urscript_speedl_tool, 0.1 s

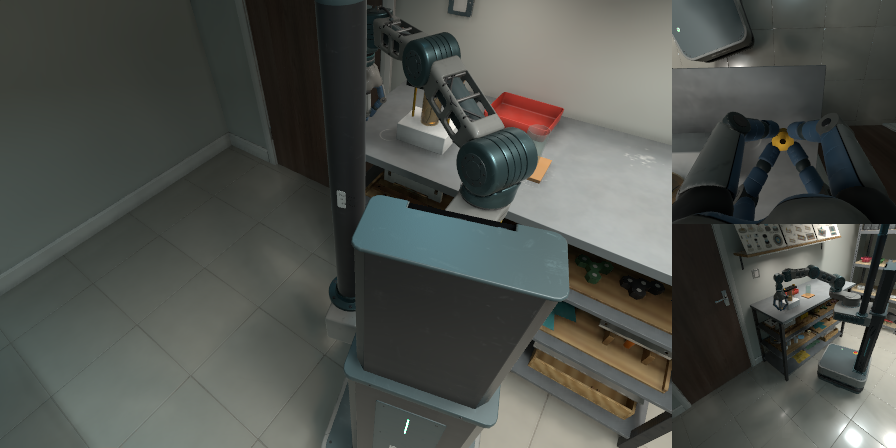R 57 631 1077, 0 100 0, -11 0 99, 22, tips 0 -22 155, 19 0 155, 0 19 155, -21 0 155. Base. Camera 1564, -4 73 69, 100 5 0

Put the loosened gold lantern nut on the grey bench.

speedl(in_tool([-0.071, 0.009, 0.107, 0.00, 0.00, 0.06]), a=5)
rq_move(245)
set_thumb([0.000, 0.000, 0.000])
set_index([0.000, 0.000, 0.000])
set_middle([0.000, 0.000, 0.000])
set_ring([0.000, 0.000, 0.000])
set_base([0.000, 0.000, 0.00])
